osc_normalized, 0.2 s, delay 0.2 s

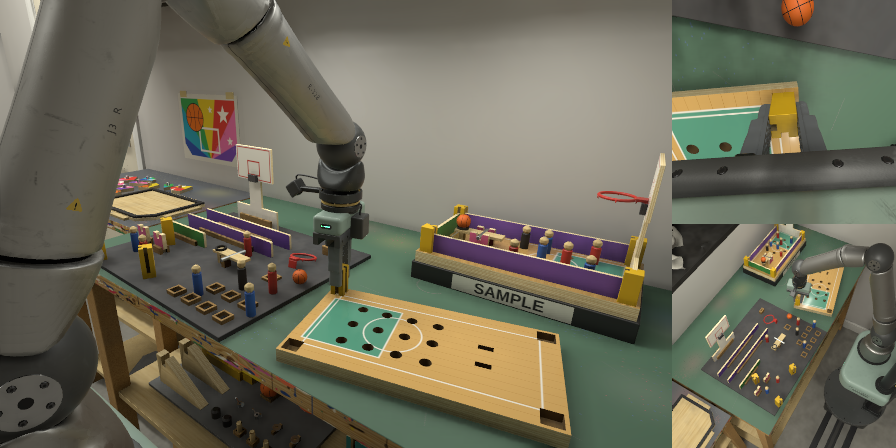R 480 -28 904, 0 0 -100, 97 23 0, 23. Base. Camera -36 -403 1221, 76 56 -33, 60 -80 1

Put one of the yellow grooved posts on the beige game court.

[0.000, 0.000, 0.000, 0.000, 0.000, 0.000, 0.18, 0.000, 0.000, 0.000]
